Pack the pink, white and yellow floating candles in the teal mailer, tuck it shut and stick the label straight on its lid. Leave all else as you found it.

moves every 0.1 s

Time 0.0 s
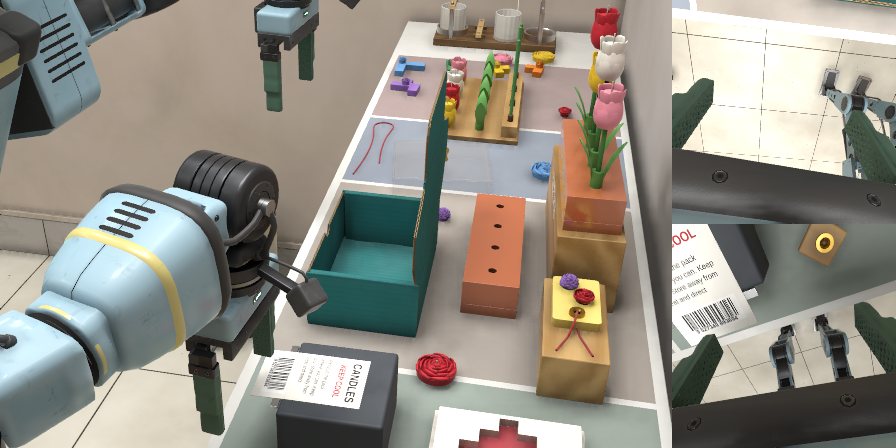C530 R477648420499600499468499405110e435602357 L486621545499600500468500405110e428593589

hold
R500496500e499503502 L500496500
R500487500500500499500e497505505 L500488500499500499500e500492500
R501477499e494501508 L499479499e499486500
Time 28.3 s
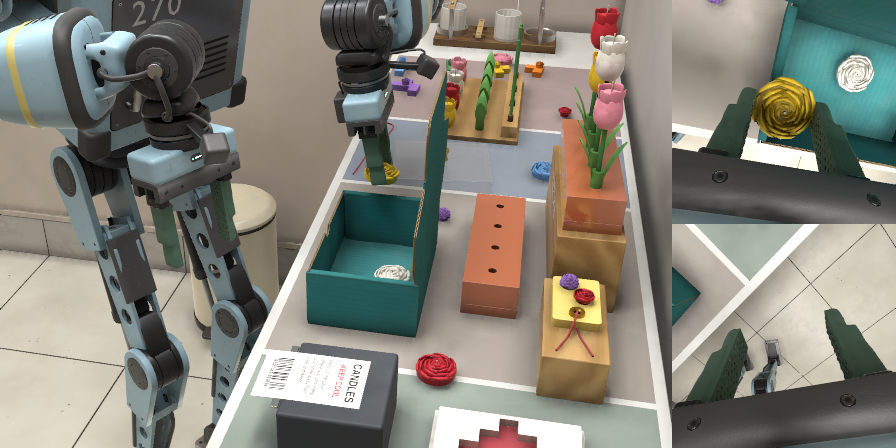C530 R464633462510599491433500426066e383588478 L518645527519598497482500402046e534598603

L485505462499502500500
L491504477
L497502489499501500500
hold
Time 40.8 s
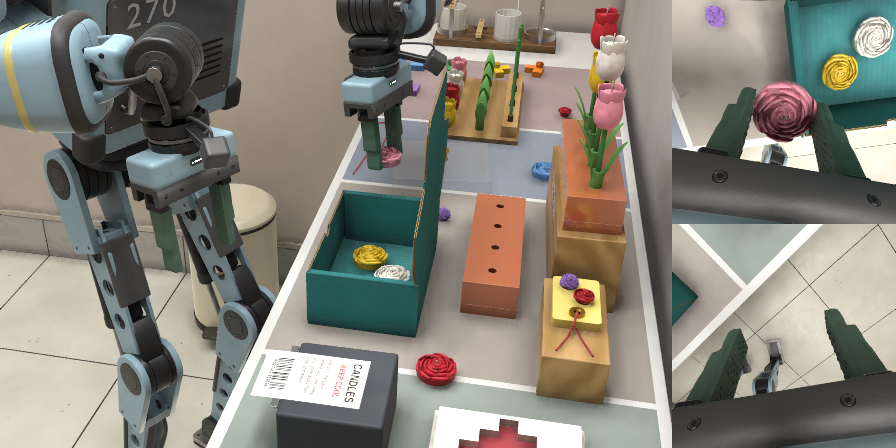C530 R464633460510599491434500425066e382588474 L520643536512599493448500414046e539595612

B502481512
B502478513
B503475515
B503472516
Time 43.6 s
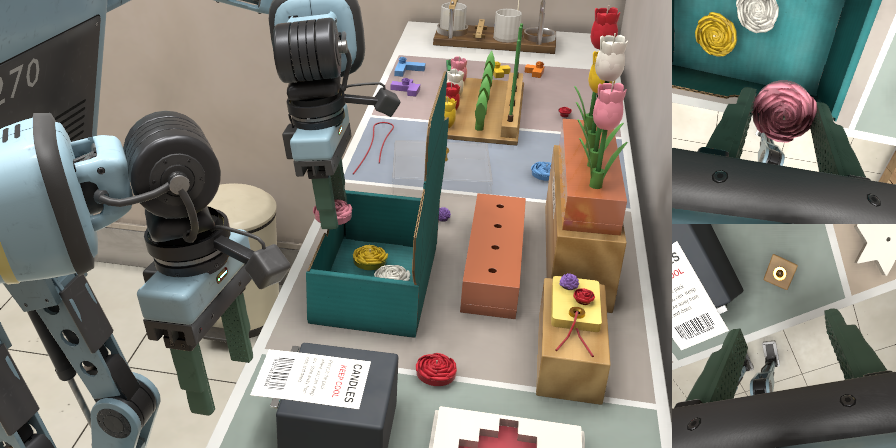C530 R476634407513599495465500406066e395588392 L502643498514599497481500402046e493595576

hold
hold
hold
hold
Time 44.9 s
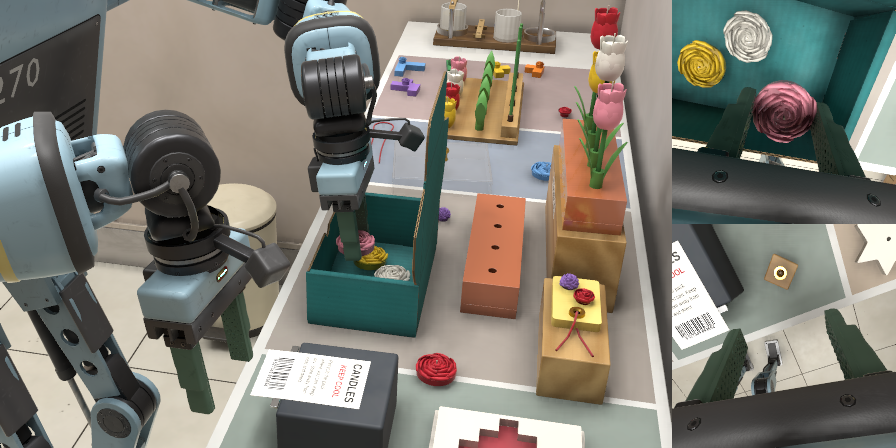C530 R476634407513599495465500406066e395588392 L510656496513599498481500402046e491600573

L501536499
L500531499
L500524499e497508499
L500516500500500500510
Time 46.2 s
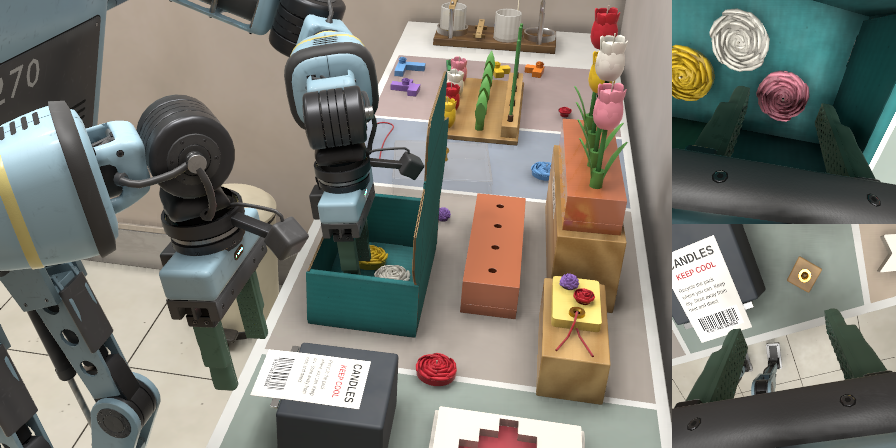C530 R481632416517598497475501403066e398589393 L510660496514599497481500402056e490604573

R528490545501483493500 L502445504499502499500e509472507
R529490547501483493500 L504446510499504498500
R529489548500483493500 L509458520498509496500
R529490549500482493500e527498516 L513472528497514494503
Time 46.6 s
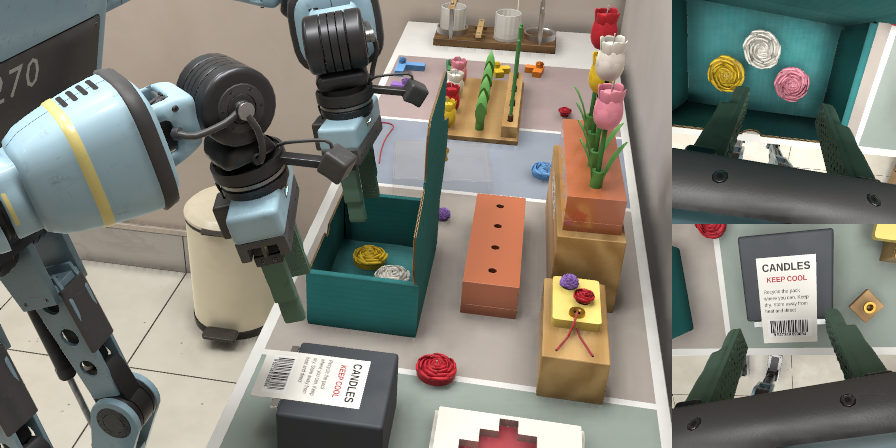C530 R493627436527596504501503400066e409589399 L513640502518598493471498404058e494593579

R529489549501482492500 L516478533496517493500
R528488549501483492500 L516479533496517493500
R528490548501483493500 L515481532496517493500
R528490547500482493500 L515480532496516493503
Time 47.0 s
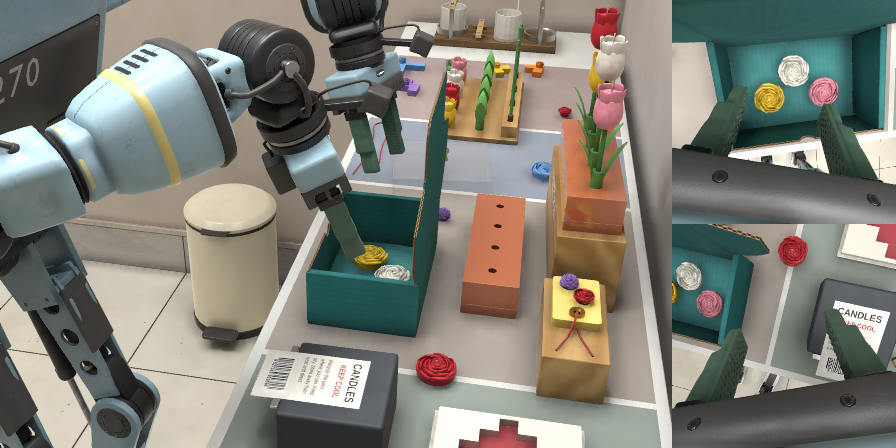C530 R506623457535593513528503404066e422589408 L520631516525595481448497415062e494590599

R527490546500483493500 L515480533496516493500
R524490543501485493500e523496523 L514480532496517493500e490490543
R518492532501489495500 L514480530496516493500
R511496520500493497500 L513481528497514494500
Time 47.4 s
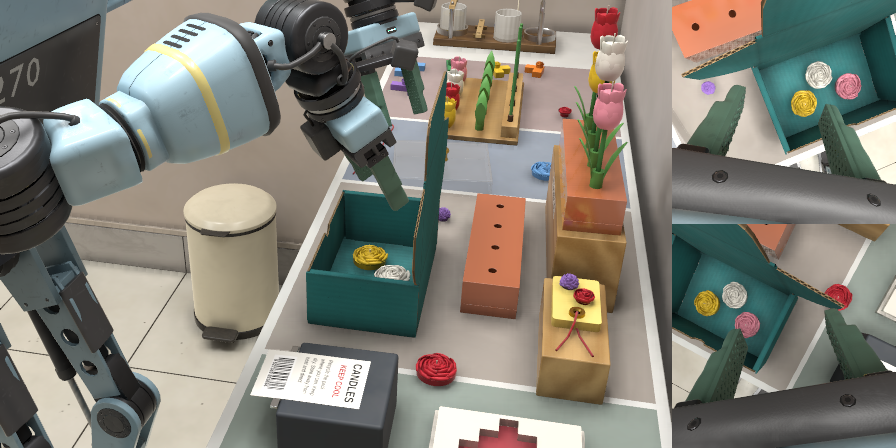C530 R515619473539590521546500411066e431588418 L526622530529591469429499430062e490586617

R505498509500496498500 L509487521498511496500
R502499502 L506492513498507497500
hold
L501499501
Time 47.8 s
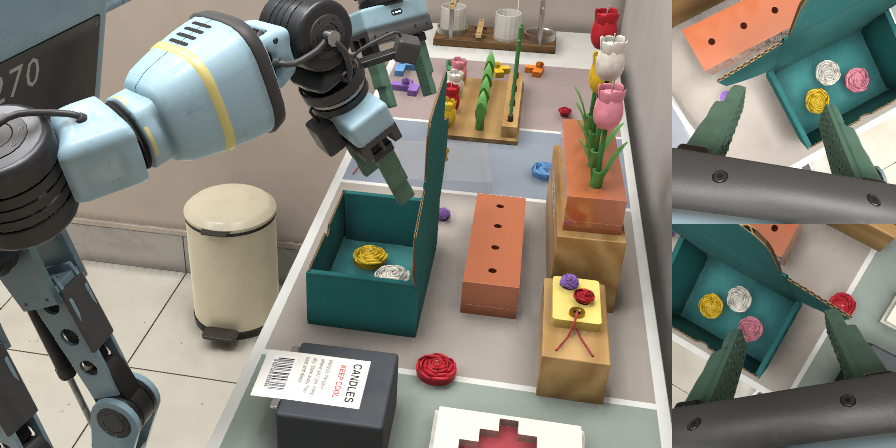C530 R516619475540589522549500413066e433588419 L528619535529589464423500437062e487585625

hold
hold
L507501498
R501501500 L515502495
R508502498 L524504493
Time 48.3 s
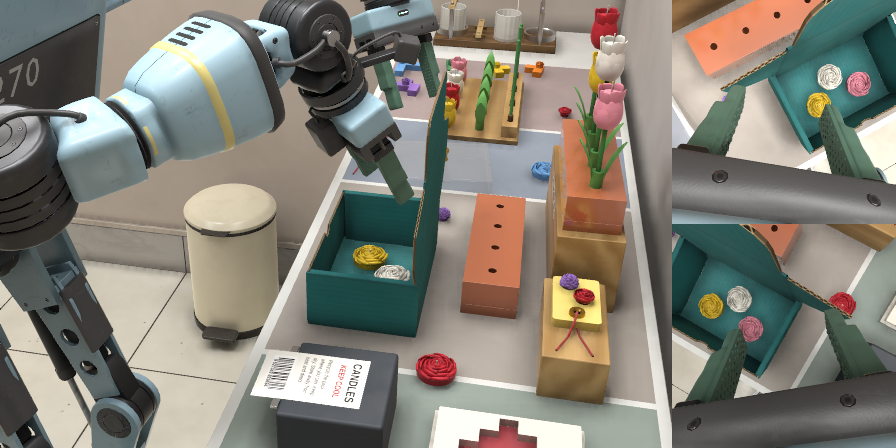C530 R516619475540589522548500413066e433588419 L531619534529589464423500436062e488585623

R517504497500501500500 L528506491
R525507496 L522514492500499500500
R528511495500501500500 L513522495
R520519497 L505526498500499500500
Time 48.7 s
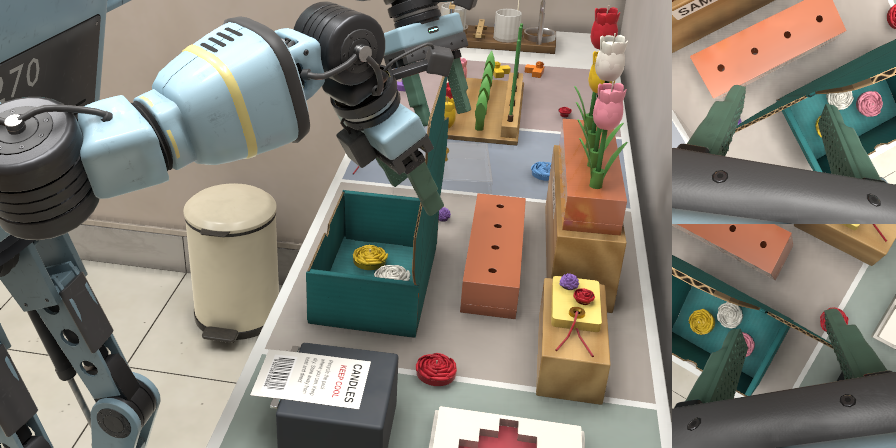C530 R526622473540589522547500412066e437588425 L540625531529589465423500436062e490588618

R508526500500501500500 L500525499500497500500e499507501
R500526501500504500500 L499515500500491499500
R498519500500509499500 L498505501500485499500
R498509499500514499500 L497500501499482500500
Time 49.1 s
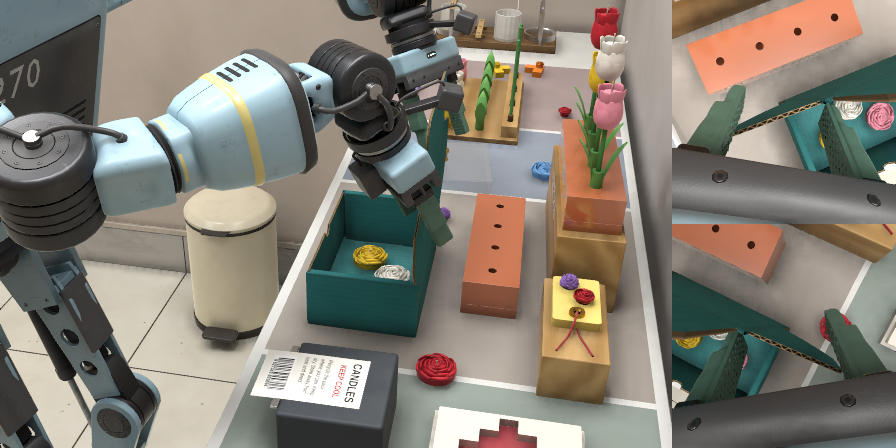C530 R527632473542589519541500409066e437593427 L540632531534589469432500427062e490590617

R498504499500517500500e500498500 L496501502499482501500
R497500500500518500500 L496500502500483501500
R495499501500519500500 L496500501500483500500
R494501502500519500500 L495500500500482500500
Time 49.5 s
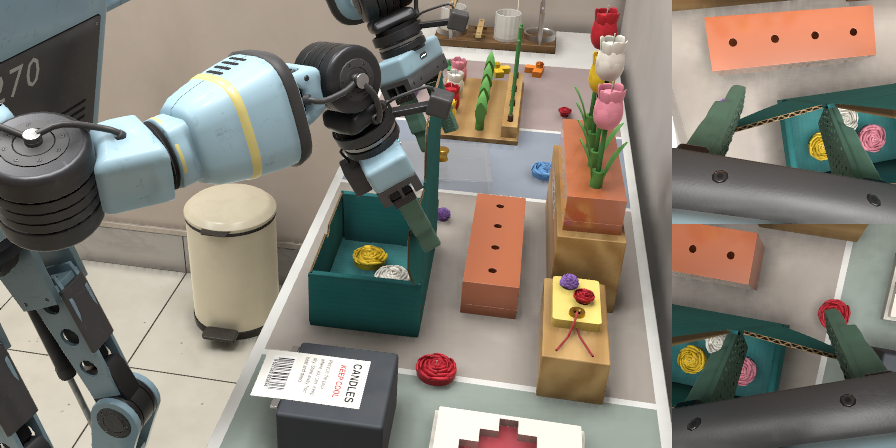C530 R526632473546589507516500401066e437593427 L538632532541589478453500411063e490591615

R495501502500519500500 L495500500500482500500
R495500503500519501497 L495500499500482500500
R495500503501519501489 L495501498500483500489
R497500506501516500500 L495501496500487500500
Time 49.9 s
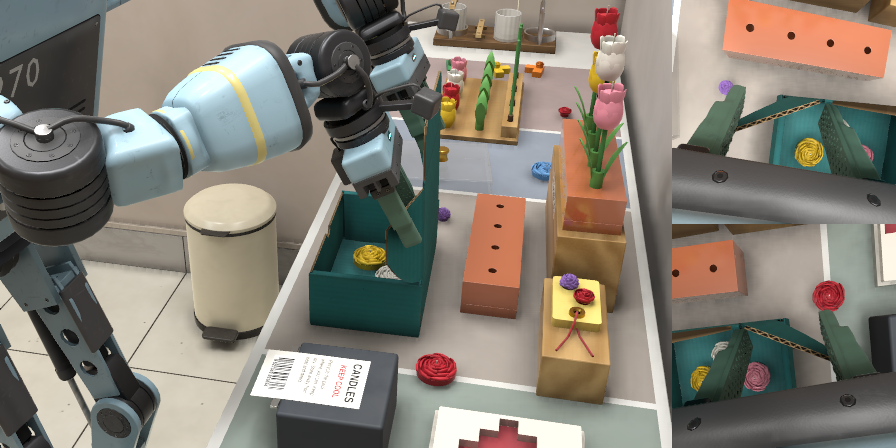C530 R524632474545589494488500401055e439593429 L536632532545589490478500402056e492591610

R498501508500513500482 L495500493500491501478
R499500510500509500500 L495500491500493501500
R499500512501506501474 L496500491500496502476
R498500509501500503500 L496500493500501504500e502496494
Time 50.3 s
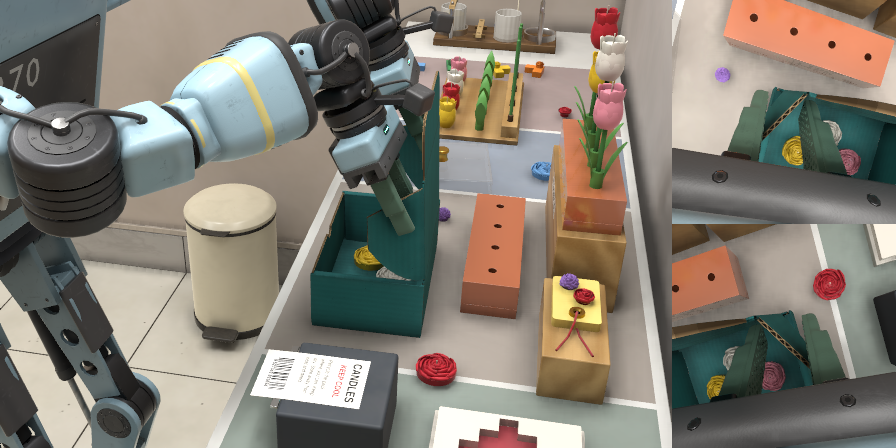C530 R523633477543589488473500404024e441593434 L534632529545589496489500401020e493592605

R498499507501496505477 L496500496500504505480
R499499503501495504500 L498500498500505504500
R499500500501496503500e500495498 L499500501501504502500
R499500500
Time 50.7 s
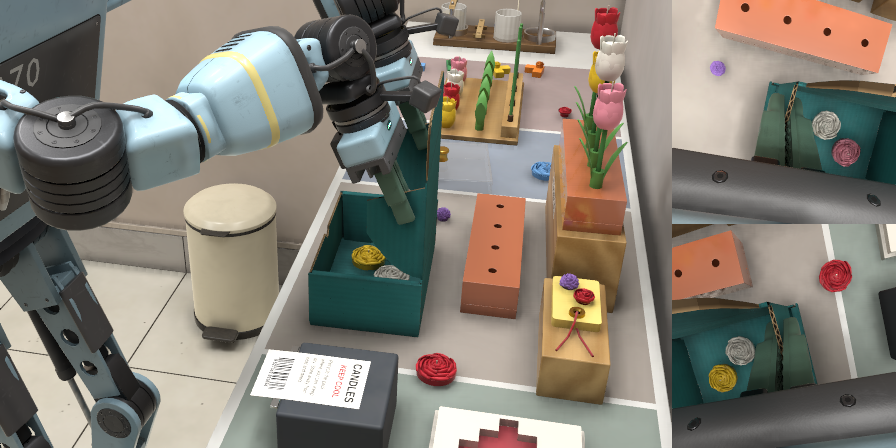C530 R522633479539592491479500402002e442592435 L533632528539592493483500401002e493591605

L499500500
L500500500499500500500
hold
hold
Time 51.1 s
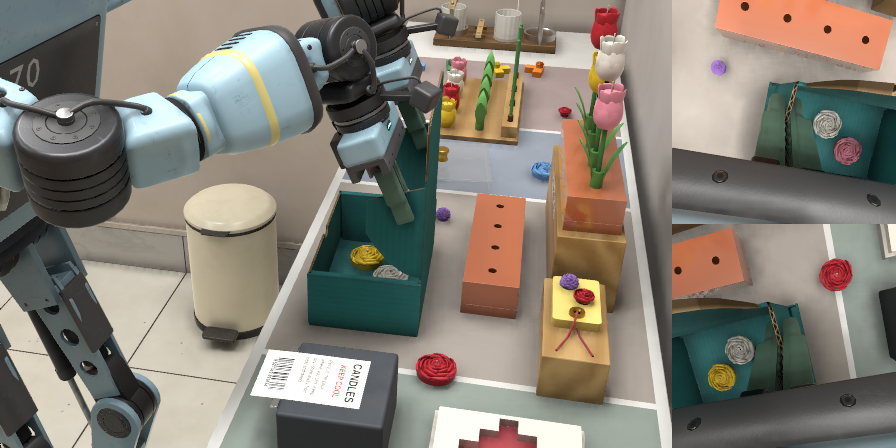C530 R522632479539592492479500402002e442591435 L533632528539592493482500402002e493591605

hold
R497500500499500497500 L497501500499500496500
R494501501498500492500 L494502501498500492500
R491503502498500488500 L490503502497500487500
